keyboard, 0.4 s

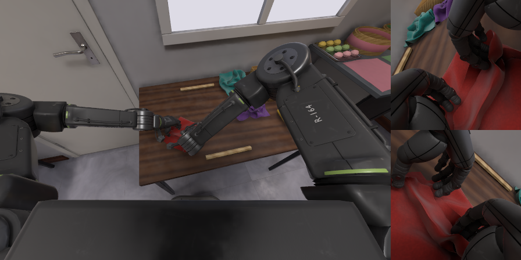R -26 547 289, 1 100 2, -3 -2 100, 45, tips 13 10 105, 17 68 105, 3 67 105, -11 68 102, -24 70 92. L -106 549 334, 1 100 2, -71 2 -71, 45, tips 13 -10 104, 17 -68 105, 3 -67 105, -11 -67 102, -24 -68 92. Base. Head 0 58. Camera 1337, 0 85 53, 100 0 0

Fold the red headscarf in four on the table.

R> a5 f1 s8 k3 j2 L> a4 f2 s7 k3 j2
